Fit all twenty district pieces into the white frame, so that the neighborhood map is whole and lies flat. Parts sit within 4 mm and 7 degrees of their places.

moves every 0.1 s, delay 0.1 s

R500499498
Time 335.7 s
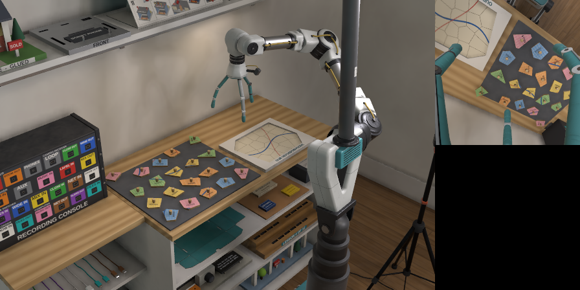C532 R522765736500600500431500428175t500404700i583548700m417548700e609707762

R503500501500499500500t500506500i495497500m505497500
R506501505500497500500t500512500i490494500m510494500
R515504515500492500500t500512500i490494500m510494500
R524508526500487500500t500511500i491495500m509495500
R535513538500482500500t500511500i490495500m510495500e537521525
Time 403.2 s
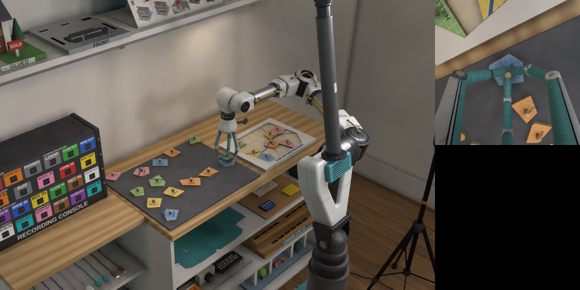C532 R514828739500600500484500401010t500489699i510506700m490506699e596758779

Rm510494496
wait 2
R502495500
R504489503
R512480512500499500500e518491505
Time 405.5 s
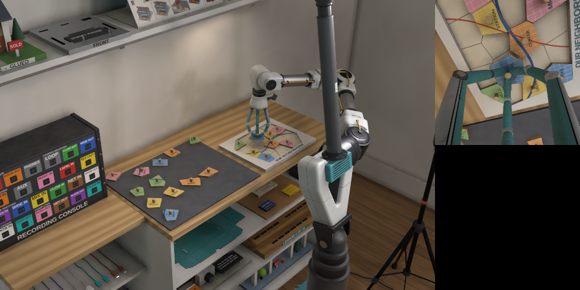C532 R548820777500600500496500400008t500490699i509506699m490505699e638761788

R501510498
R501514498
R500514498
R500512499
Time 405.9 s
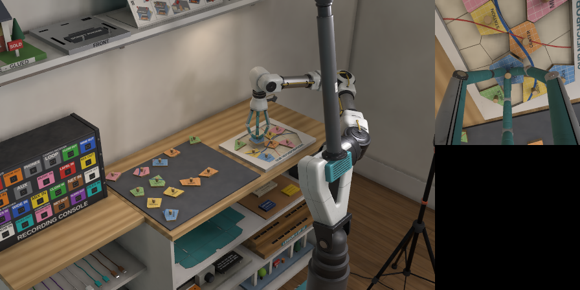C532 R548823777500600500496500400008t500491699i509506699m490506699e638762788

R500511498
R501508497
R502505496
hold
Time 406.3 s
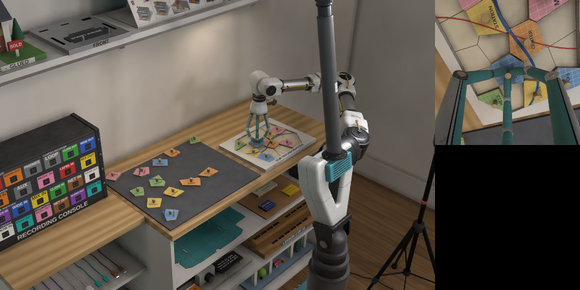C532 R548827776500600500496500400008t500491699i509506699m490506699e638764789

hold
hold
hold
R500500498t500503499i495497498m505498498
Rt500501500i500500501m500500501
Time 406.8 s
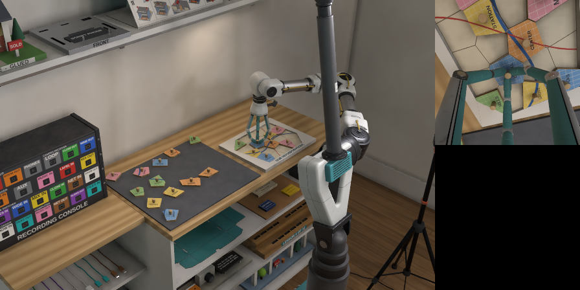C532 R548827776500600500496500400008t500491699i509506699m490506699e639765789

Rt500499500i501501500m499500500
R500499499t500498500i501501500m499501500
R500497499t500498499i502501499m498501499
R500494499t500497500m498501500
R499487497t500491500i507504500m493504500
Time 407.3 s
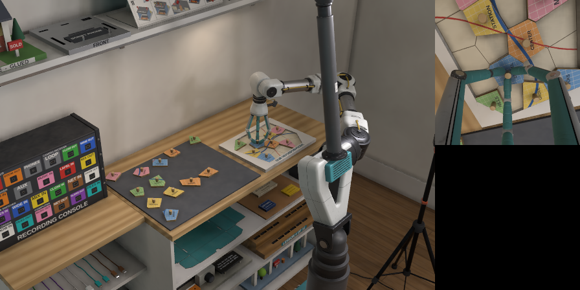C532 R548828776500600500496500400013t500488699i511507699m488507699e639765789

R496480494500502500500t500490501i508504501m493504501e494489498
R488475486500505500500
R478475476500509500500t500497500i503501500m497502500
R464479462500515500500
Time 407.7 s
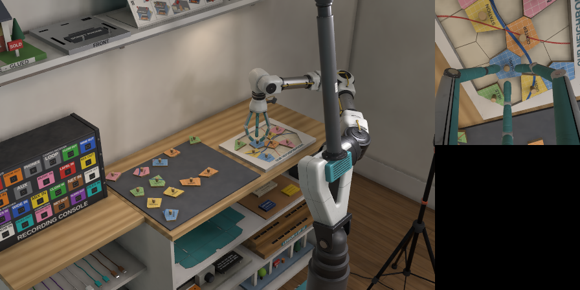C532 R546822774500600500493500400031t500478700i519511700m481511700e637762788

R454484450500519500500t500499500e446482492
R445488441500523500500e436479487
R441490436500525500500e432478482
R439494434500526500500e429481477
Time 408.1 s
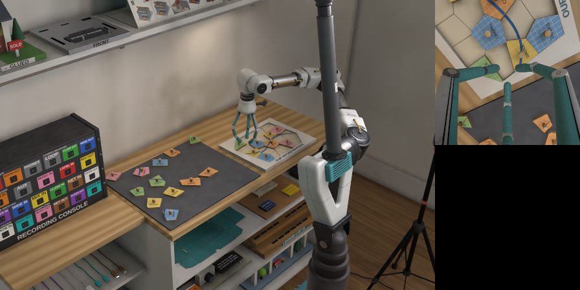C532 R532817759500600500473500404033t500477699i520511699m480512699e622756786

R439497433500526500500e429483472
R439500433500526501500
R440502434500526501500
R444504439500524501500
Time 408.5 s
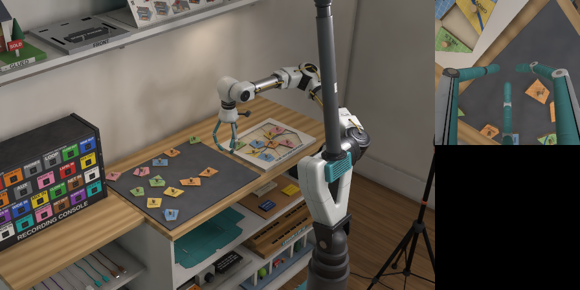C532 R512816738500600500446501416033t500477699i520511699m480512699e598749777

R450505445500522501500e446495463
R462507457500517501500
R474506470500512501500
R485504483
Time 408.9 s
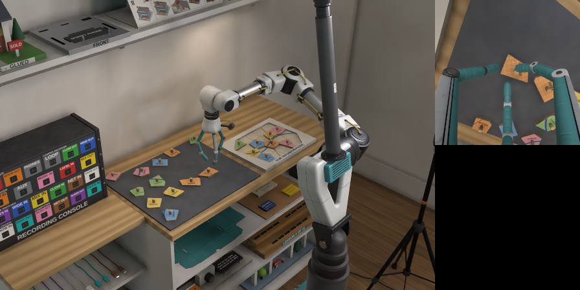C532 R497818722500600501428501430033t500477699i520511699m480512699e579747765

R493502492
hold
hold
hold
R501511499t500503500i498499500m502499500
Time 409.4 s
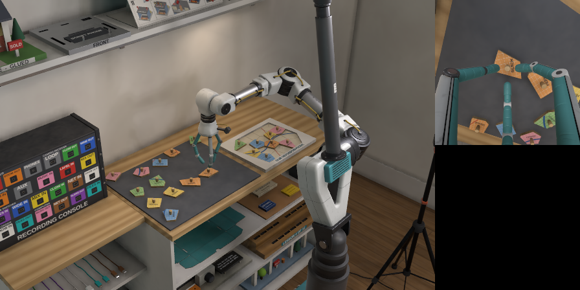C532 R494819719500600500426500433033t500477699i520511699m480512699e575747762

R501521499t500508500i493496500m507496500
R501526499t500512500i490494500m510494500
R500523499t500510500i491495500m510494500
R500514498t500504498i495497498m505497498
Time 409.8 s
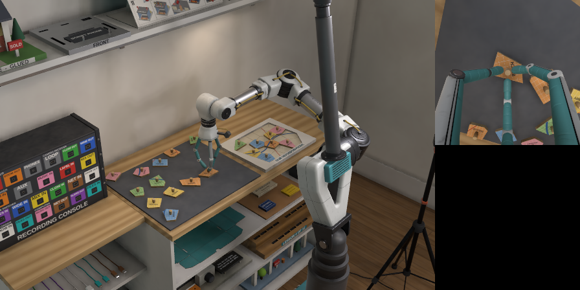C532 R494825719500600500426500433014t500487700i512507700m488507699e575750763

Rt500501500i499499500m501500500
Rt500504500i496498499m505498499
Rt500508498i491495497m510494497
Rt500506498i493496497m508495497
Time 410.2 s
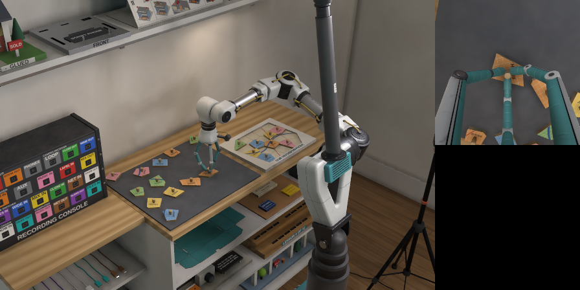C532 R494828719500600500426500433009t500490700i509505699m490506699e574752764

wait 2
R502495500
R505489502500499500500
R514480508500496500500e515490508
R526475515499493499500e526488515
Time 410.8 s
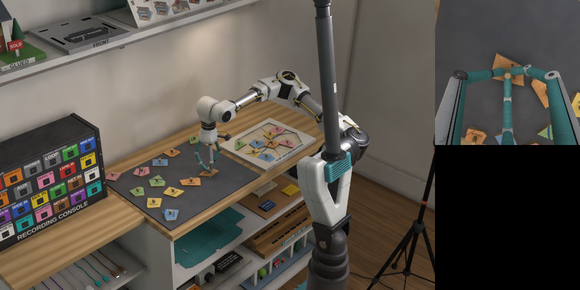C532 R495827719500600500426500433008t500490699i509505699m490506699e575751764

R542475525499488499500
R555479534499484498500
R564484541500481498500
R569488544500480498500e567506535
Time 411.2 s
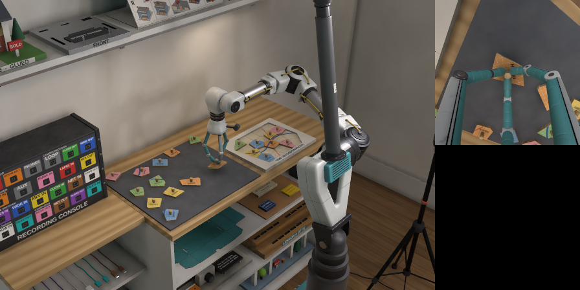C532 R506820726500600499434500425008t500490699i509505699m490506699e586748771

R571492545499480498500e572508532
R573495545499479497500t500507498i492496498m508494497e574511528
R573497545499479497500i491496497m510493496e577514524
R572498545499479497500m508493496e576518519
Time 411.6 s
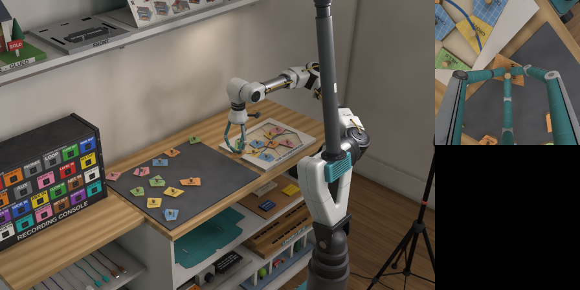C532 R528817741502600499452500412008t500490699i509505699m490506699e609750782

R572499545499479498500t500506498i493497498m507494497e579520514
R572500545499479498500t500505498m507495497e578521508
R573501545499479498500i494497498e579521502
R572501545499479497500i493496497m508495497
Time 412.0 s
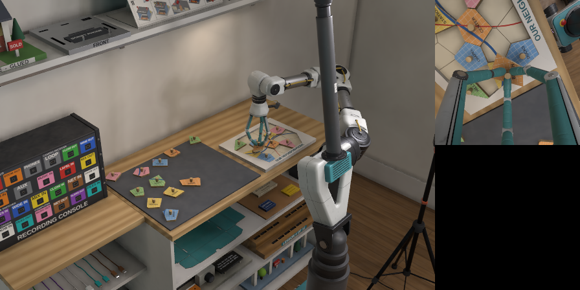C532 R551817756504600498474499403008t500490699i509506699m490505699e634756787

R573501545499479497500
R571503544499479498500
R567504541499481498500i494497498m507495497
R560504536499483498500
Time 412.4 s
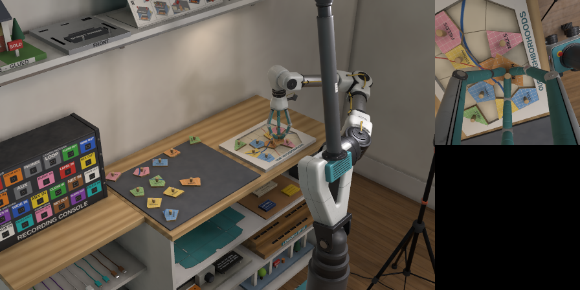C532 R574818771506600498497498400008t500490699i509505699m490506699e659763786

R546504528500487498500
R532504519500490498500
R518503510
R508501504
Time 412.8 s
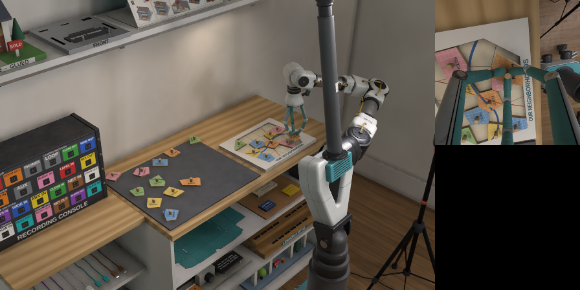C532 R591820782508600498513497401008t500490699i509505699m490505699e674770781

hold
hold
hold
R499505499499499500500
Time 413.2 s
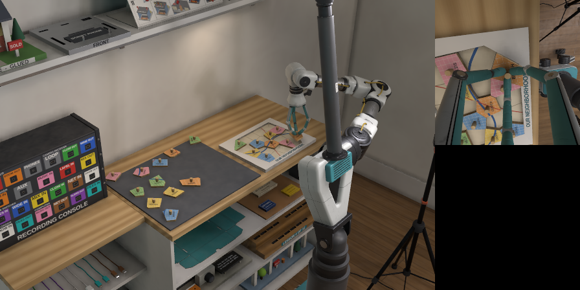C532 R593820783509600498515496401008t500490699i509505699m490505699e676770781

R498511499498499499500
R498514499498499499500
R499513499
R500509499
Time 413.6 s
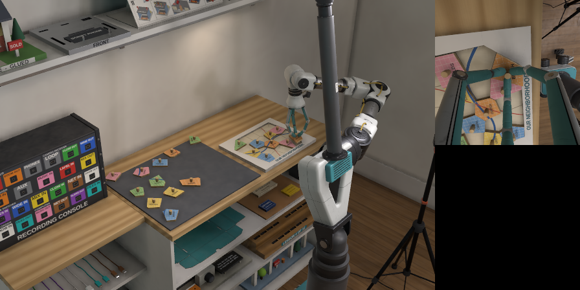C532 R593824783509599496516494401008t500490699i509505699m490505699e675771781

hold
R498501499
R497499498
R497499498
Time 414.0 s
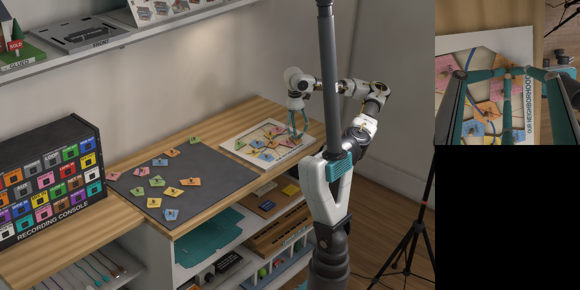C532 R593826783510599496516494402008t500490699i509505699m490505699e675772781

R498500498
R499502499
R500503499
R501503498500500503500
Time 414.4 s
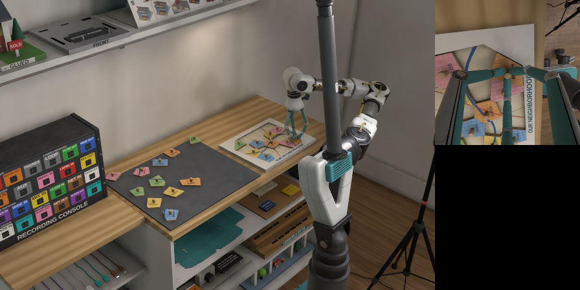C532 R592826783510599496516494401008t500490699i509505699m490505699e675772781

R503502497501500505500
R504501497503500507500
R505501496504500508500
R503500497504500507500
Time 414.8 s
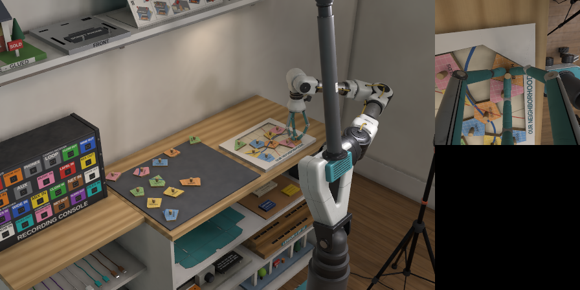C532 R592828783504600497516497401008t500490699i509505699m490505699e678773780

hold
hold
hold
hold
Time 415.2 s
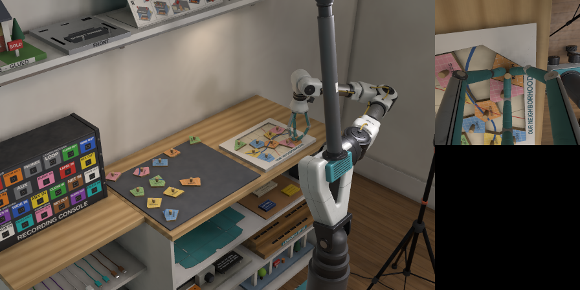C532 R593828783499600500517500401008t500490699i509505699m490505699e682774777

R500500498t500504499i495498498m506496498
Rt500501499i498499499m502499499
Rt500499500i501500500m499500500
Rt500499500i501501500m499501500
R500497499t500498500i502501500m498501500
R500494498t500498500i502501500m498501500
R499486498t500495500i505503500m495503500
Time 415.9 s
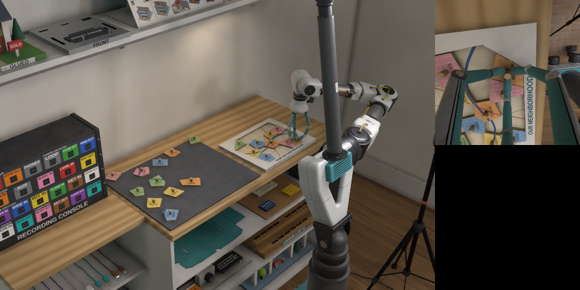C532 R593828783499600500517500401012t500488699i511506699m488506699e683774777

R495480495t500490500i509505500m492505500
R486476489500501500500e485487507
R475475481500503499500
R461479471500505499500
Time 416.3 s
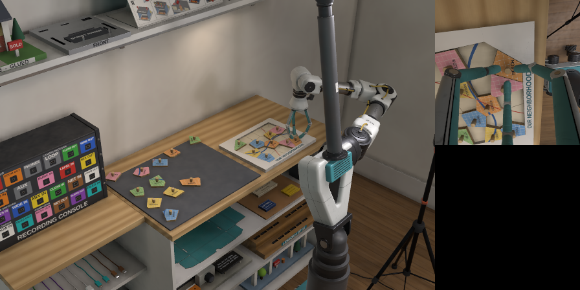C532 R591823782499600500516500401031t500478699i519511699m481511699e680773778

R448484463500507500500
R439488456500507500500e437477519
R434490453500508500500e430474516
R432493450500508500500e427476513
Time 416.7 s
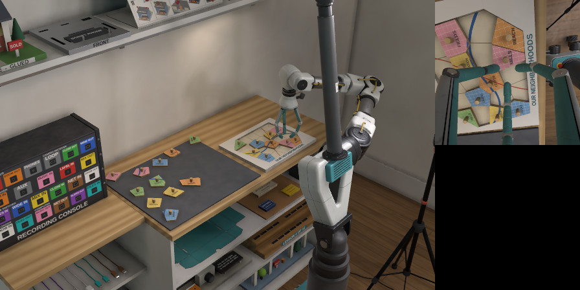C532 R577818772500600500510500401034t500477699i520511699m479512699e665765784

R431495450500509501500e423478507
R431497450500509501500e423482503
R431498450499508501500e423482497
R432498449499508501500e421485491
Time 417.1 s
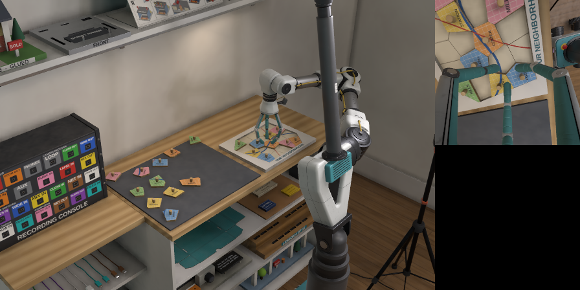C532 R555816757500600501501501400034t500477699i520511699m479512699e639757787

R432499449500508501500e422486486
R431500450500508501500e422489481
R431500450500509501500e425489476
R431500450500509501500e426492471
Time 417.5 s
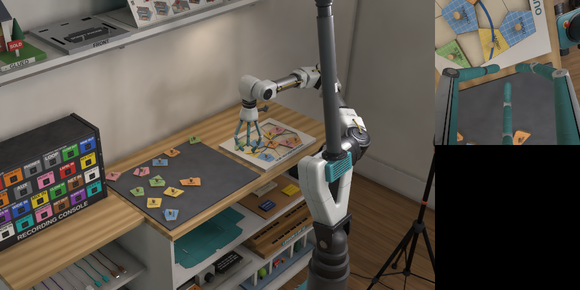C532 R533816741501600500492500400034t500477699i520511699m479512699e613751783

R432500449500509501500e428494466
R432500450500508501500e430498462
R431501450500508501500e433498457
R431502450500508501500e435500452
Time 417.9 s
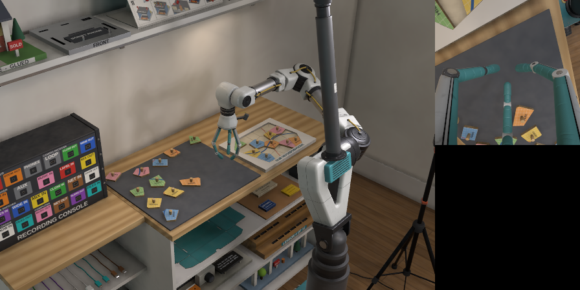C532 R511816726501600500482500402034t500477699i520511699m479512699e589748772

R432503451500508501500e437504448
R437504454500508501500e445504448
R444504459500507501500
R457504468500506501500
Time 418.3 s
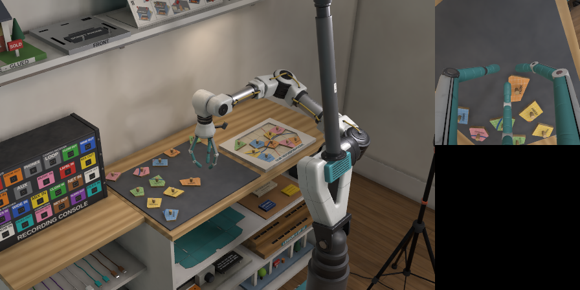C532 R489817710501600500473500404034t500477699i520511699m479512699e568749756

R471504477
R484503487
hold
hold
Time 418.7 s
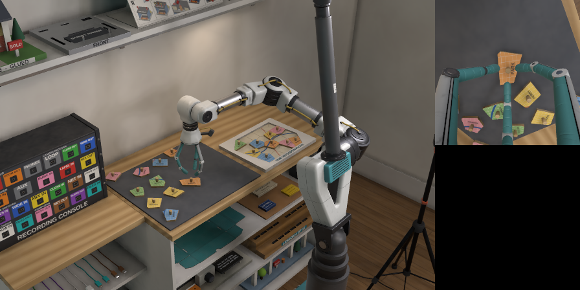C532 R477819702501600500468500405034t500477699i520511699m479512699e559750745

hold
hold
R501511499t500502500i498499500m502499500
R501521499t500507500i493496500m507496500
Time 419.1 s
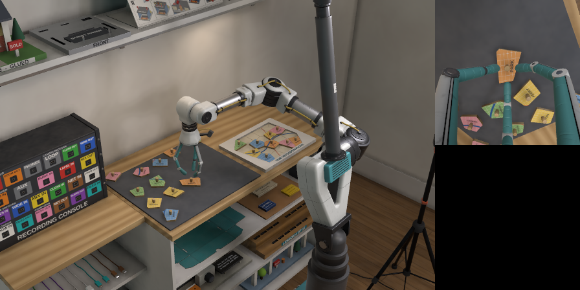C532 R477819702500600500468500405033t500477699i520511699m479512699e558750744

R501526499t500511500i490494500m510494500
R500523499500500501500t500511500i490495500m510494500
R500515499t500503499i495497498m505497498
Rt500501500i499500500m501500500
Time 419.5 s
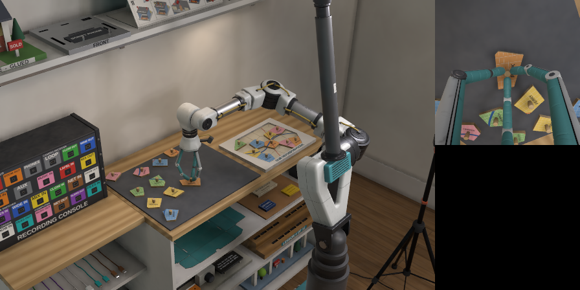C532 R477827702500600500468500405010t500489699i510506699m490506700e558754746

Rt500503499i496498499m504498499
Rt500508498i491495497m510495497
Rt500508498i489493496m511494496
hold
Rm510494496
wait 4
R500500499
hold
hold
R502495500
R504490503500499500500e503494502
